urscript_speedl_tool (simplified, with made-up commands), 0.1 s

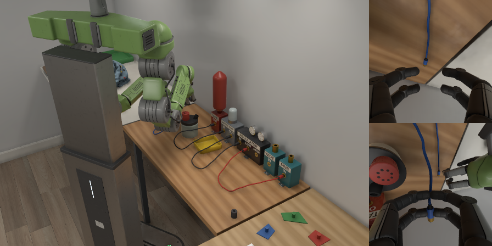R -39 888 1761, -4 82 57, -65 -46 61, 0, tips 19 -7 130, 18 6 129, -18 11 128, -18 -12 129. L -135 973 1873, 28 89 37, -83 3 56, 40, tips 18 28 131, 18 -28 130, -18 -28 131, -18 28 130. Base. Camera 1061, -2 51 86, 100 5 0

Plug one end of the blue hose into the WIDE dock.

right: speedl(in_tool([-0.007, -0.030, -0.002, -0.31, -0.22, 0.02]), a=5)
right: rq_move(255)
right: set_thumb([0.000, 0.000, 0.000])
right: set_index([0.000, 0.000, 0.000])
right: set_middle([0.000, 0.000, 0.000])
right: set_ring([0.000, 0.000, 0.000])
left: speedl(in_tool([-0.028, -0.041, 0.065, -0.07, 1.07, 0.05]), a=5)
left: rq_move(175)
left: set_thumb([0.000, 0.000, 0.000])
left: set_index([0.000, 0.000, 0.000])
left: set_middle([0.000, 0.000, 0.000])
left: set_ring([0.000, 0.000, 0.000])
set_base([0.000, 0.000, 0.00])
